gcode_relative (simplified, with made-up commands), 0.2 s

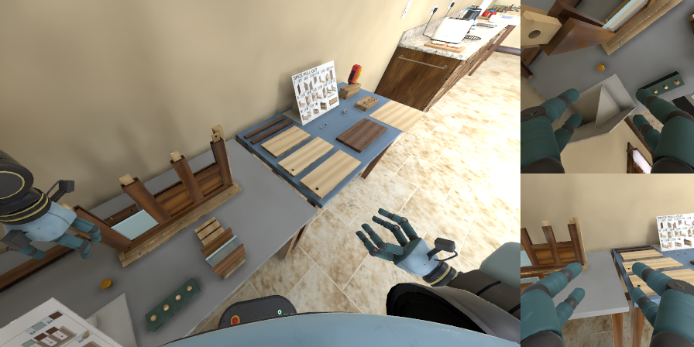R 272 -341 1019, 89 44 -9, 44 -90 -7, 60, tips 19 -38 131, 19 38 131, -19 38 131, -19 -38 131. L 318 392 1061, -10 22 -97, -10 -97 -21, 69, tips 19 43 131, 19 -42 131, -19 -42 131, -19 43 131. Base. Camera 128 -13 1463, 63 -10 -77, -16 -99 0

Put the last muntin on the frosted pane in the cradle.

T1 G91 G1 X0.1 Y0.4 Z0.1 A0.0 B0.0 C0.0 S60.3
T2 G91 G1 X0.1 Y0.4 Z-0.2 A0.0 B0.0 C0.0 S69.1
M100 (base) 17.8 58.8 2.7
